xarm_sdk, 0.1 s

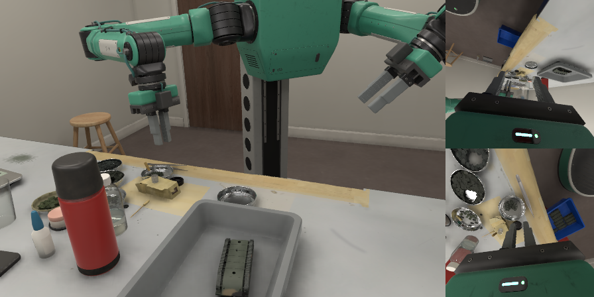R 397 -555 847, 11 4 -99, -47 88 -2, 16. L 646 -169 939, -33 -62 -72, 89 -46 0, 64. Camera 1147 -674 1122, -87 31 -38, 36 93 -6
right.set_servo_cartesian([396.9, -555.4, 847.2, -178.8, 6.6, -151.6])
right.set_gripper_position(127)
left.set_servo_cartesian([645.7, -169.3, 938.6, -179.9, 44.3, 62.5])
left.set_gripper_position(493)

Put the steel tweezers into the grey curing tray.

right.set_servo_cartesian([352.6, -565.5, 841.1, -179.6, 2.1, -144.1])
left.set_servo_cartesian([645.5, -169.2, 938.7, -179.9, 44.3, 62.5])
